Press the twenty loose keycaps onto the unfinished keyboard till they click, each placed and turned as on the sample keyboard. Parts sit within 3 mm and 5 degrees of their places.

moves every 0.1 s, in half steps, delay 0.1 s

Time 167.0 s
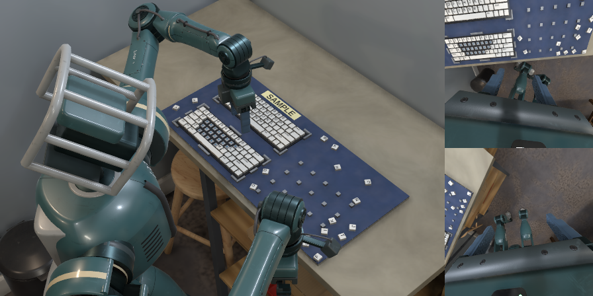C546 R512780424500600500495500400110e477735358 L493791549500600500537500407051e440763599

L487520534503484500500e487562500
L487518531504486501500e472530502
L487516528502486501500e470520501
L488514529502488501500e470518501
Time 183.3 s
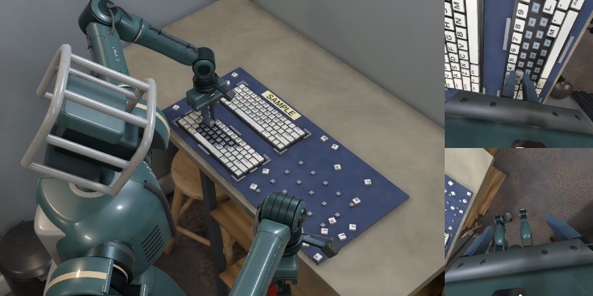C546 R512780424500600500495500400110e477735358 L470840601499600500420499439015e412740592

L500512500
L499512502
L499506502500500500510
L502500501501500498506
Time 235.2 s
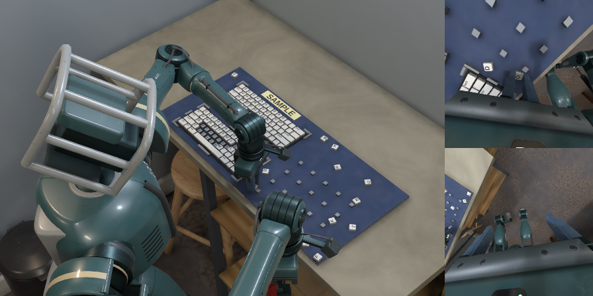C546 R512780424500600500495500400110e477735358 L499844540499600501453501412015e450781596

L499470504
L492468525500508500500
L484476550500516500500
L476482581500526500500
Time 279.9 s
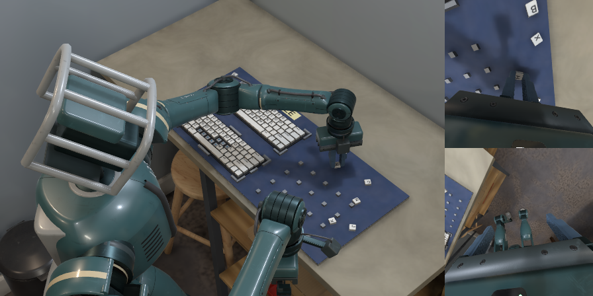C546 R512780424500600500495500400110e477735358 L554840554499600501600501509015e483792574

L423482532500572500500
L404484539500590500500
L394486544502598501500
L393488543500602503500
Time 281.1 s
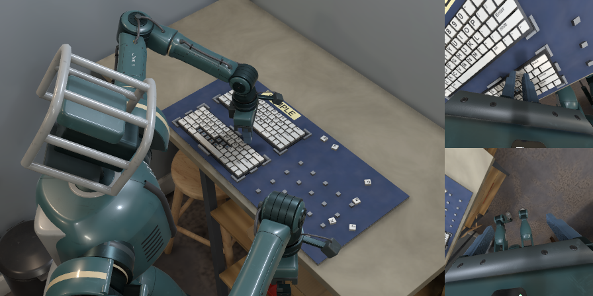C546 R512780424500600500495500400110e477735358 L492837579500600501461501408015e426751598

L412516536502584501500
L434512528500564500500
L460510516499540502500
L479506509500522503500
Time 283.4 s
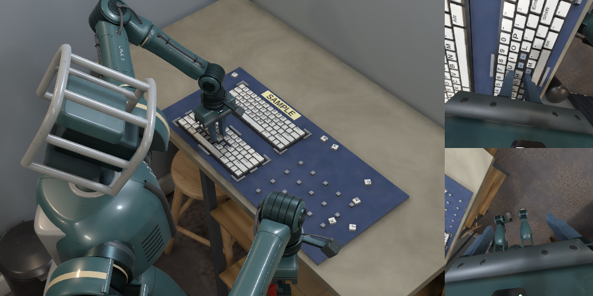C546 R512780424500600500495500400110e477735358 L476842586499600501421500439021e418740594

hold
hold
hold
hold
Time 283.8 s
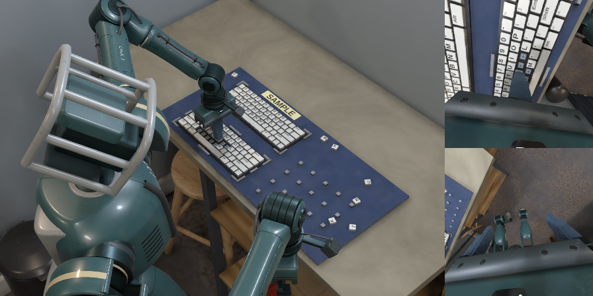C546 R512780424500600500495500400110e477735358 L476842586499600501421500439000e418740594

L500506500
L500514500
L501518498
L500520500
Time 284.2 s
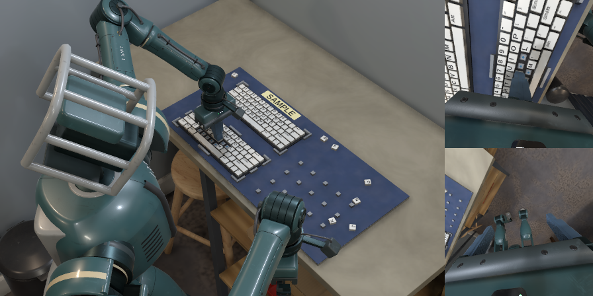C546 R512779424500600500495500400110e477735358 L476843586499600501421500439000e418741594

L500520500
hold
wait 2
L500500500
L504482495497500500524
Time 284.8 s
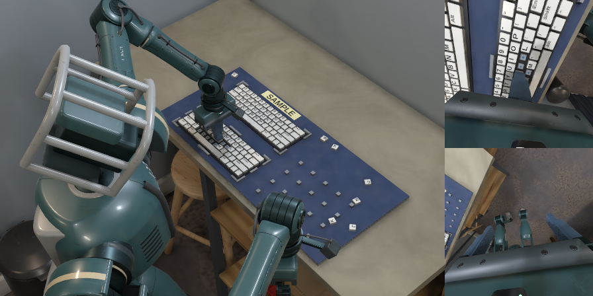C546 R512780423500600500495500400110e477735358 L476843586499600502421500439000e418741594

L522476480497494500500
L543476455500488500500
L569484430500482500500
L588488415500478500500
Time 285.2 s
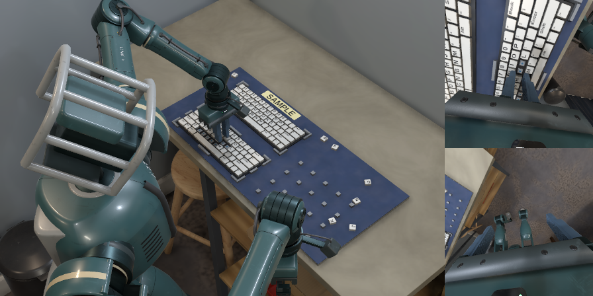C546 R512779424500600500495500400110e477735358 L482839579499600501424500435024e423745596

L596488406500476500500
L597490404500476500500
L597492404500476500500
L597496404500476500500e621624472
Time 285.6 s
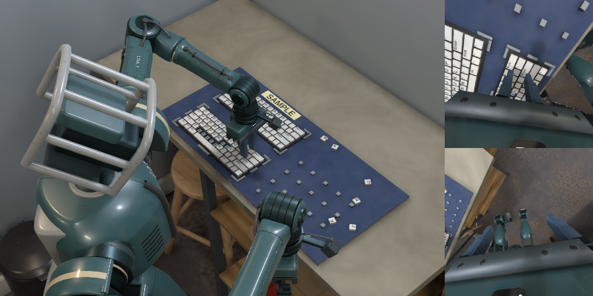C546 R512779424500600499495499400110e477735358 L502836560499600501436500423024e443770598

L597498404500476500500
L598500402500476500500
L597504401500476500500
L596506403501476498500
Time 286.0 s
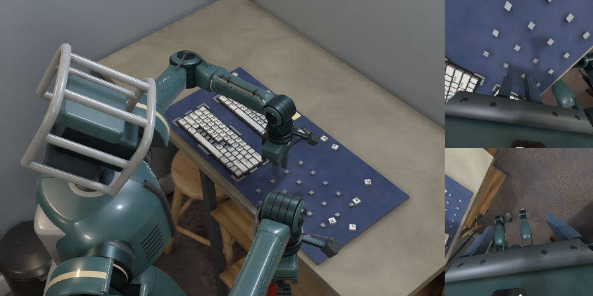C546 R512780424500600499495499400110e477735358 L522836540498600501451500413024e469790585

L596508403500476497500
L597512404500476497500
L598516402498476499500
L594516407500476500500
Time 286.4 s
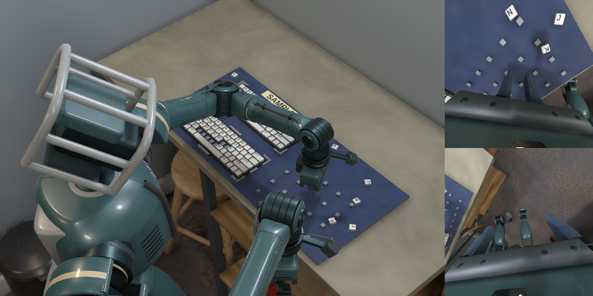C546 R512779424500600499495499400110e477735358 L543837520499600501467501406024e489796564

L580516421501480498500
L560514441500486497500
L538512464500492497500
L521508481500496497500
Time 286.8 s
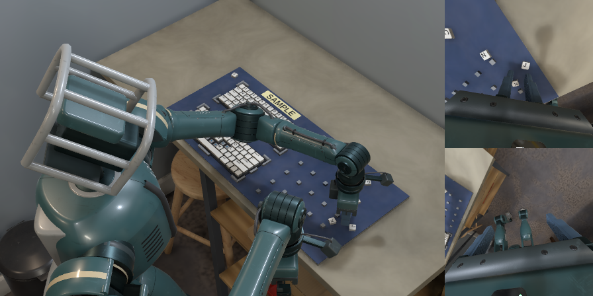C546 R512780424500600499495499400110e477735358 L558840505499600502480501402024e499795547

hold
hold
hold
hold
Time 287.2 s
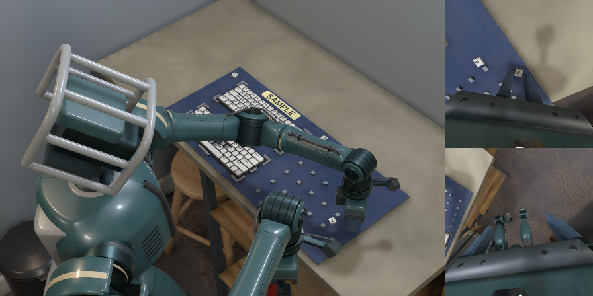C546 R512780424500600500495499400110e477735358 L559841503499600502481502402024e499795546

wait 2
L502502501
hold
L500500500
hold
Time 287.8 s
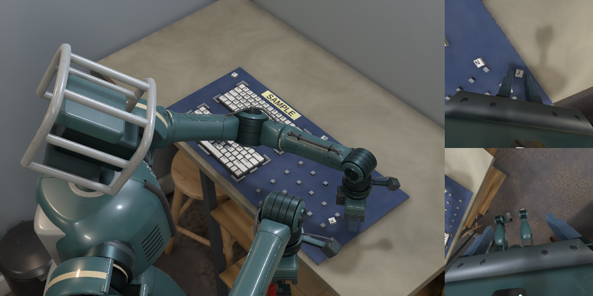C546 R512780424500600500495500400110e477735358 L559841503500600502481502402024e499796546

L500502500
L500512500
L500520500
L500516500
L500508500
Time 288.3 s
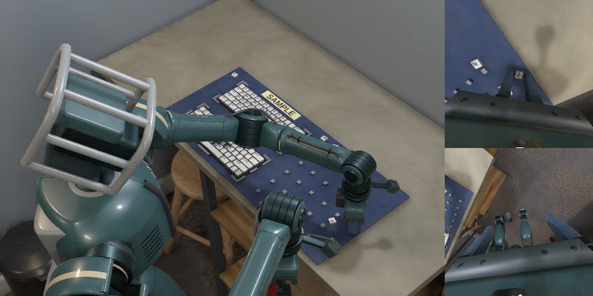C546 R512780424500600500495500400110e477735358 L559844504500600502481502402024e499797546

hold
hold
L500500500500500500489
hold
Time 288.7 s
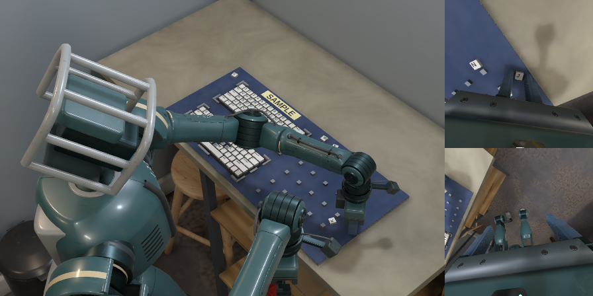C546 R512780424500600500495500400110e477735358 L559844504500600502481502402019e499797546

hold
L500500500500498500496
hold
hold
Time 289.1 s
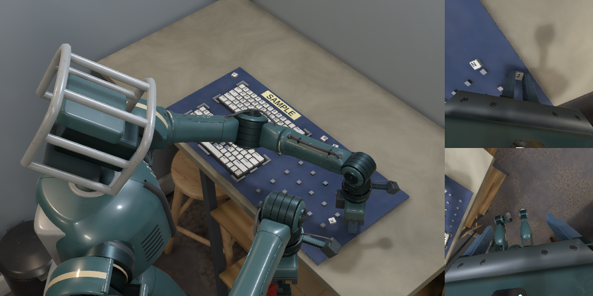C546 R512780424500600500495500400110e477735358 L559844504500600502481502402015e499797546

L500484500
L497470503e504484511
L480470520500494500500
L457480542500488500500
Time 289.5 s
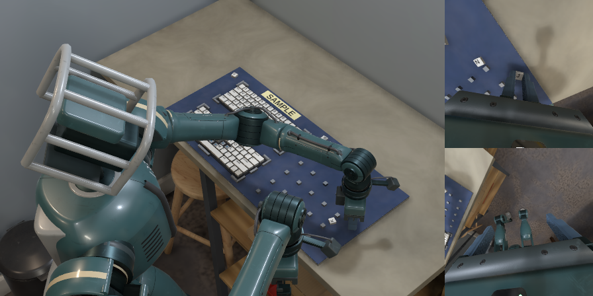C546 R512780424500600500495500400110e477735358 L558840505500600502483502401015e499795549

L432486568499480502500
L415486585499474502500
L407488591499472502500
L406488593500472503500
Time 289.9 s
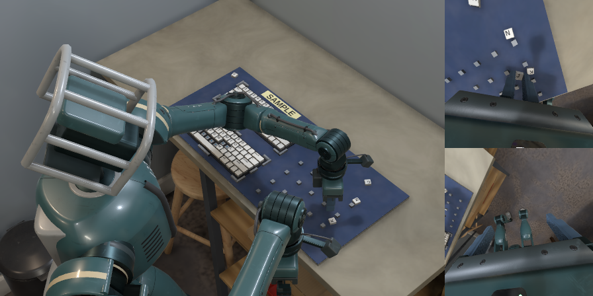C546 R512780424500600500495500400110e477735358 L542837521500600501500501400015e486797568

L406492593500472503500
L404494592500472503500
L404498592500472500500e392448587
L406500593500472500500e385428580
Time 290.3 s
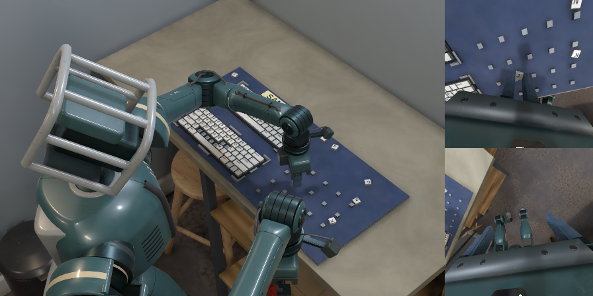C546 R512780424500600500495500400110e477735358 L522835540500600501519501402015e465791587

L406502593499470502500e382406568
L407504591500470503500
L407506591500472500500
L407510591500474500500
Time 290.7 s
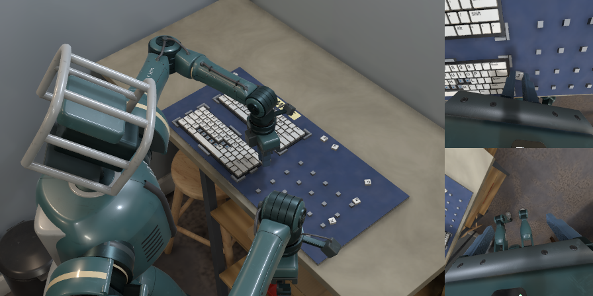C546 R512780424500600500495500400110e477735358 L502836559500600501540501408015e441767599

L407512591499472502500e413358489
L409514588499472502500
L425512576500476500500
L442510559502482501500
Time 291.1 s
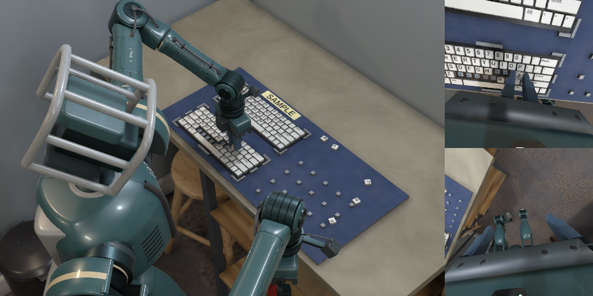C546 R512780424500600500495500400110e477735358 L484839577499600500556500417015e425742595

L465508536502490501500
L480506520500494500500
hold
hold
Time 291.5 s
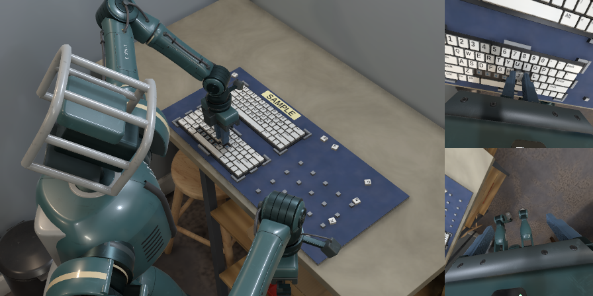C546 R512780424500600500495500400110e477735358 L479840582499600500561500421015e422738593

hold
L500500500
L500502500
L500506500
L498512499
L498510499
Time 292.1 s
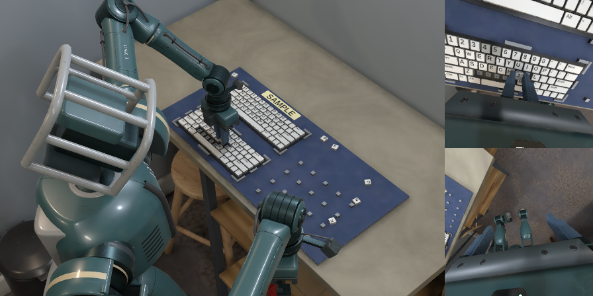C546 R512780424500600500495500400110e477735358 L479841582499600500561501421015e423739594

L500506500500500500510
L500502500500500500506
hold
L500500500
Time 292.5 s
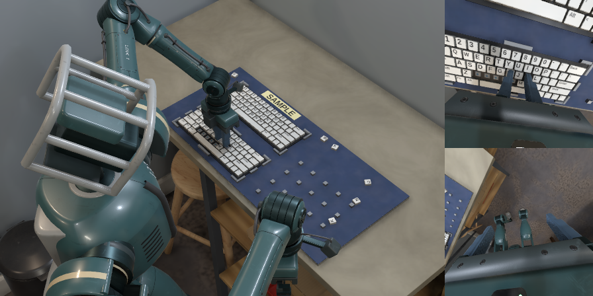C546 R512780424500600500495500400110e477735358 L479842582499600500561501421021e423739594

hold
L500496500
L500494500
hold
hold
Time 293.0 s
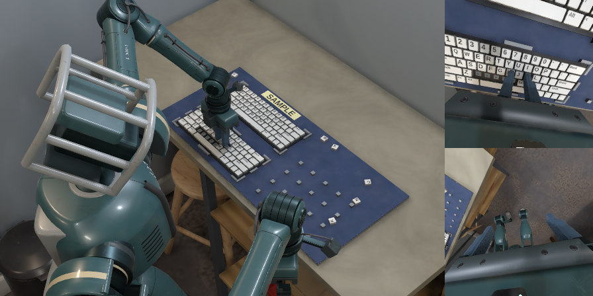C546 R512780424500600500495500400110e477735358 L479842582499600500561501421021e423739594

hold
L500500500500500500479
hold
hold
hold
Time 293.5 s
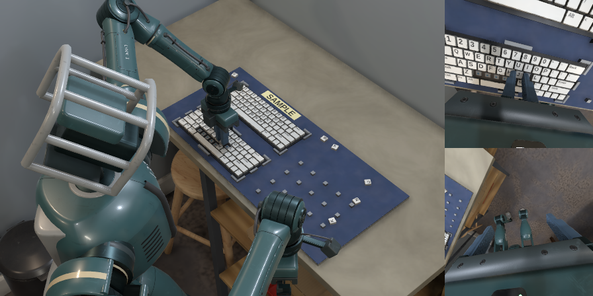C546 R512780424500600500495500400110e477735358 L479842582499600500561501421005e423739594

hold
hold
L500502500
L500508500
L500516500
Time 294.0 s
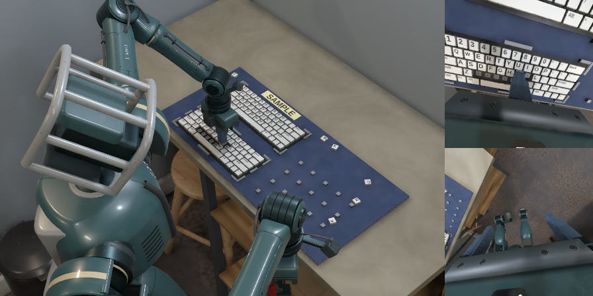C546 R512780424500600500495500400110e477735358 L479842582499600500561501421000e423739594

L502518501
L500522500
hold
L500520500
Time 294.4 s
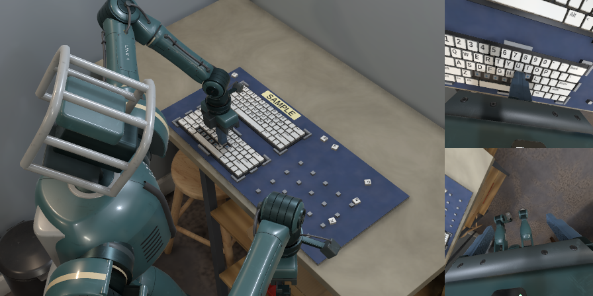C546 R512780423500600500495500400110e477735358 L479843582500600501561501421000e424739594

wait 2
L500500500
L504482498500502500524
L521474478500504500500
L542476454500506500500
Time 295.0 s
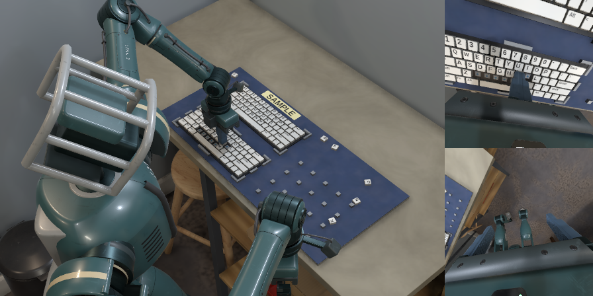C546 R512780424500600499495499400110e477735358 L480841582499600501560501420006e423739594

L565484429500510500500
L581486414500512500500
L589488405500514500500
L591490404500514500500
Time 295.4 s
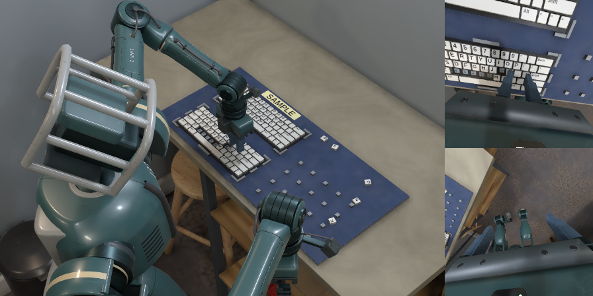C546 R512779424500600499495499400110e477735358 L494837566499600501554501416024e435757599

L591494404500514500500e605664484
L591496404500514500500
L591500402500516500500
L590506400500514500500
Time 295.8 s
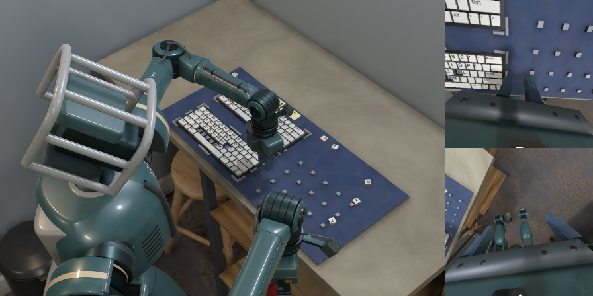C546 R512779424500600499495499400110e477735358 L513836546499600501545501411024e458788591

L591508402501514498500
L590510403501514498500
L590514403498516499500
L587518406498514499500
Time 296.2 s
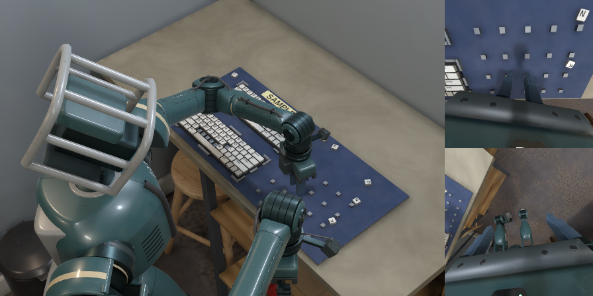C546 R512780424500600499495499400110e477735358 L532837526499600502536502407024e481799572

L573518420498512499500
L556516437501510498500
L535512462
L520508480498504499500
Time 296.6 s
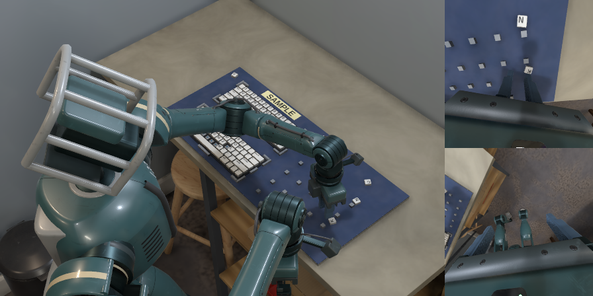C546 R512780424500600499495499400110e477735358 L546840511499600502528502404024e492800557

hold
hold
hold
L502512501
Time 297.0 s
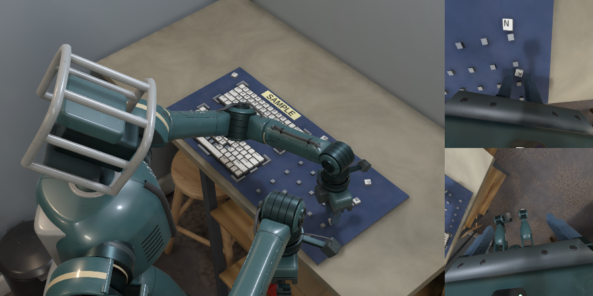C546 R512780424500600500495499400110e477735358 L547841509499600501527501404024e492800557

L503522500
L501520498
hold
L500502500
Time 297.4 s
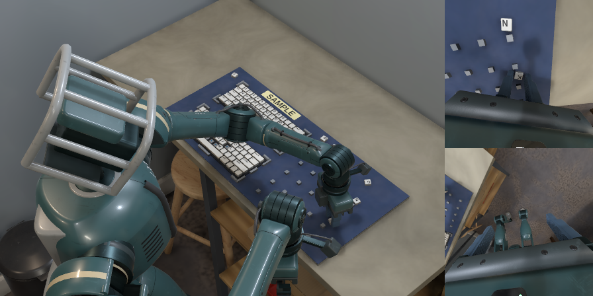C546 R512780424500600500495500400110e477735358 L548844509499600501527501404024e492802557

L500502500501500498489
hold
hold
hold
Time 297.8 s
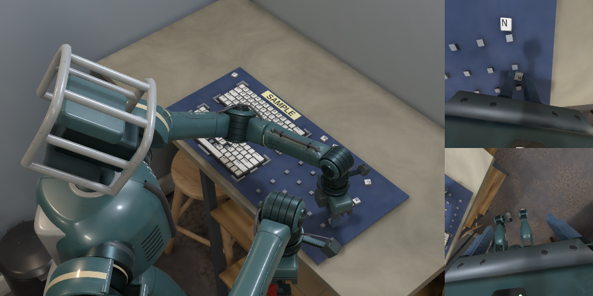C546 R512780424500600500495500400110e477735358 L548844509500600502527502404015e491802557

L500500500499500502496
hold
hold
hold
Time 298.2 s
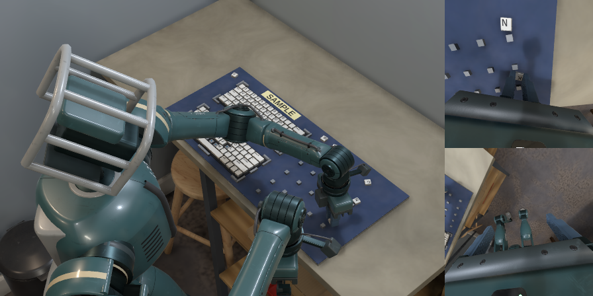C546 R512780424500600500495500400110e477735358 L548844509499600501527501404015e491802556

hold
L500498500
hold
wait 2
L500484500
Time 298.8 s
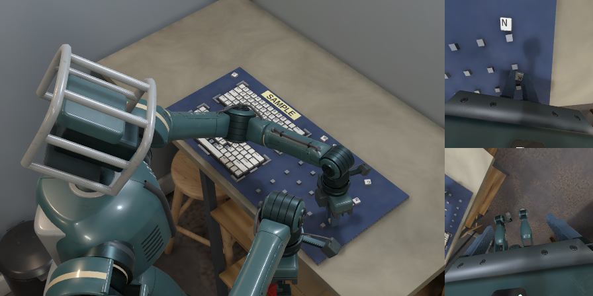C546 R512780424500600500495500400110e477735358 L548844509499600501527501404015e492802556

L496470502500504500500
L480470520501522498500
L459480542501548498500
L437484568500576500500
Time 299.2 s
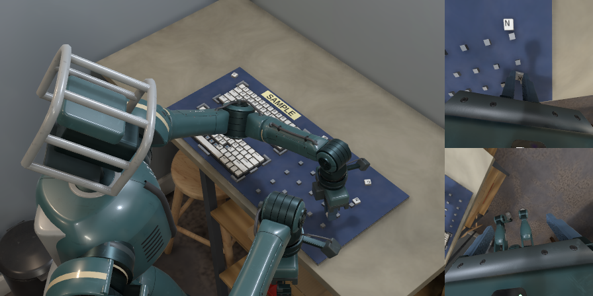C546 R512780424500600500495500400110e477735358 L544839513500600502511502401015e489799562

L422484583500594500500e432468599
L414486592502604501500
L411490592502606501500
L412492591500606503500
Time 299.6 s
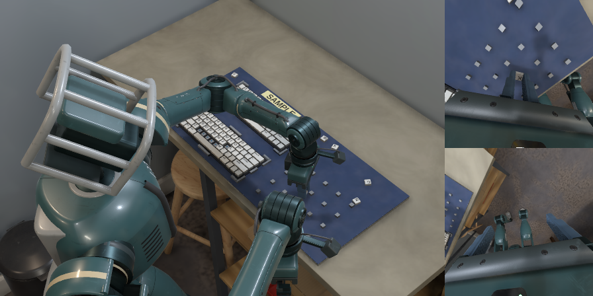C546 R512780424500600500495500400110e477735358 L527836531501600502443502418015e473792582

L411496592502606501500
L411500592502606501500
L412502591502606501500
L415504591500608503500
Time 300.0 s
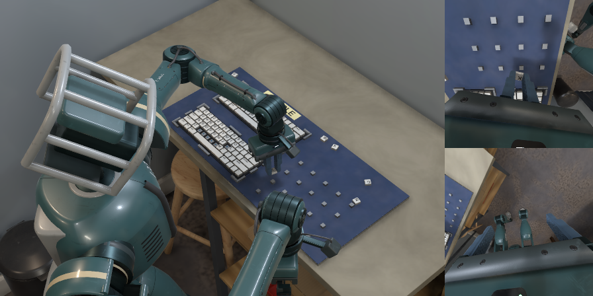C546 R512780424500600500495500400110e477735358 L508836550501600501402501480015e449776597

L414508592500608503500
L414512589500604500500
L416514586500600500500e413398489
L429514574502586501500
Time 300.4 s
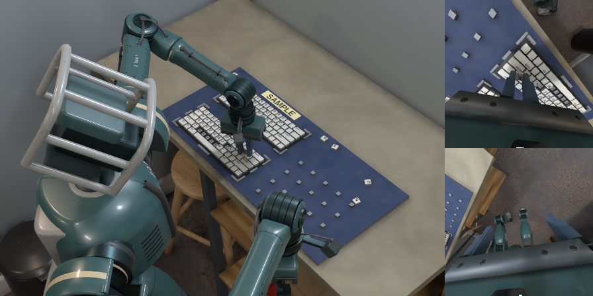C546 R512779424500600500495500400110e477735358 L490838569500600501415499552015e429752598

L447514560502568501500
L465510538502546501500
L482506521500526500500
L492504509
